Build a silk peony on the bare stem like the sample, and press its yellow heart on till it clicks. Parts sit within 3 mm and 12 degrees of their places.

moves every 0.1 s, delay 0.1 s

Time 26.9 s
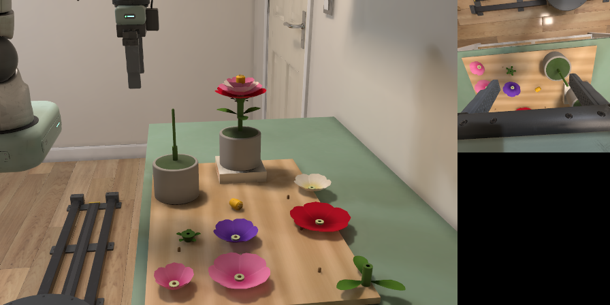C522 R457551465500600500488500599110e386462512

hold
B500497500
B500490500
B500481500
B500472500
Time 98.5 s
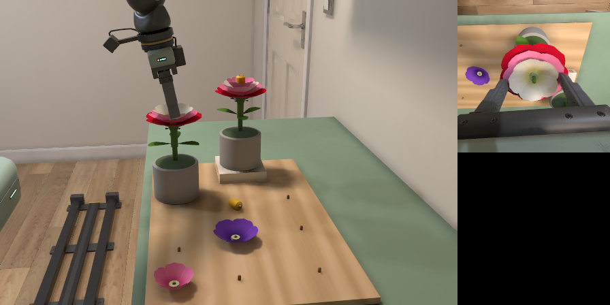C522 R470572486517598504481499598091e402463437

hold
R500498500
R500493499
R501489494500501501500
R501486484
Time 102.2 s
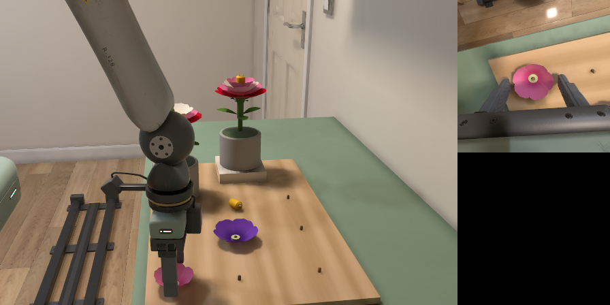C522 R477616407500600500501500600075e432479411

hold
R500501500
hold
hold
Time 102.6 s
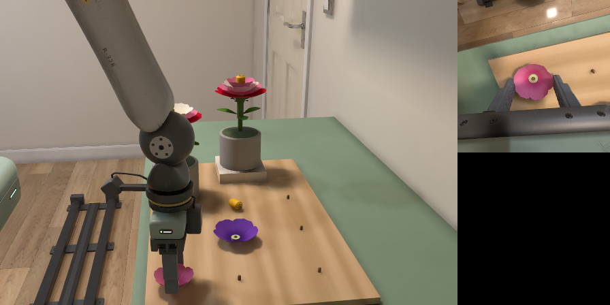C522 R477616407500600500501500600059e433479411

hold
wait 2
R499497500
R499492500
R500483502
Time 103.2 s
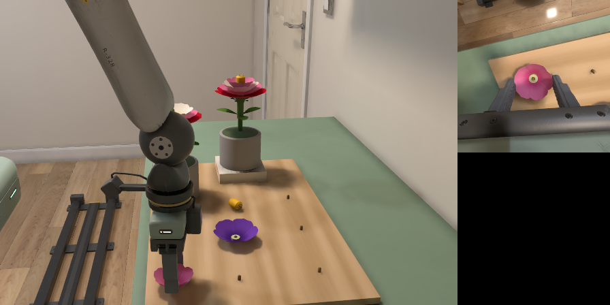C522 R477616407500600500501500600057e432479411

R500476505
R499470512500499500500
R499470517
R499477517500499500500
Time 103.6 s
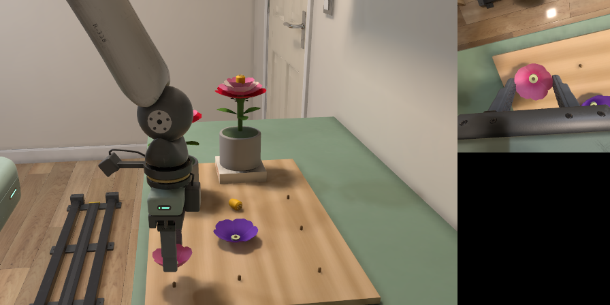C522 R477604410500600500501500600057e423471415

R499486514
R499493508
hold
hold
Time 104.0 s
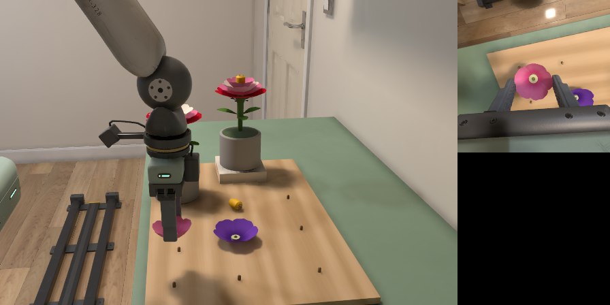C522 R476599415500600500500500600057e419469417

hold
R501500500500499500500
R500500501
R500496505
R499490512500499501500
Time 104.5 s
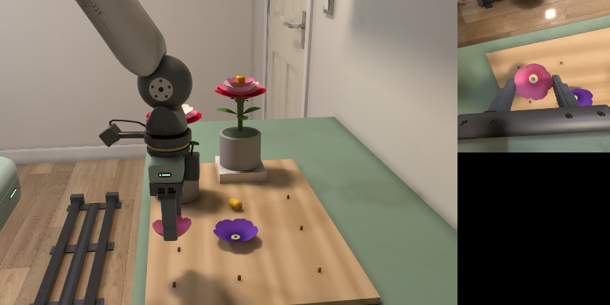C522 R476599416500600500499500600057e419469418

R498482523500498501500
R497476532500498501500
R497472538500497500500
R497470540500497501500
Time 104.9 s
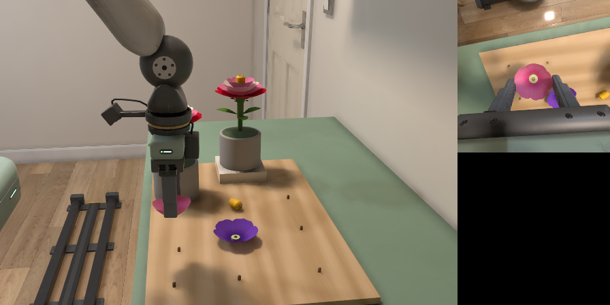C522 R475592425499600500497500600057e414467421

R496469540500497501500
R496469540500497501500
R497469540500497501500
R497469541501497501500
